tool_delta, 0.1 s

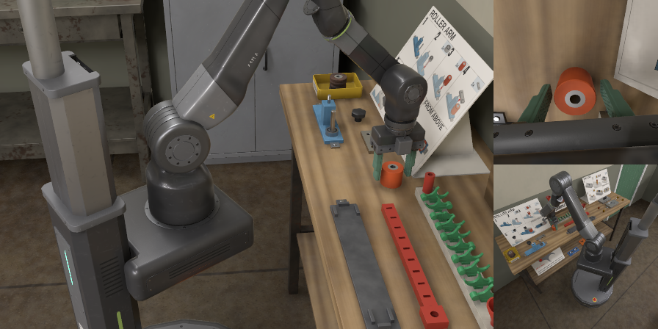R 328 858 1217, -1 100 0, 98 1 20, 66. Base. Camera 888, -1 56 83, 100 2 0

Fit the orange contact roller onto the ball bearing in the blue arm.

R500500506500500500500 B500500500
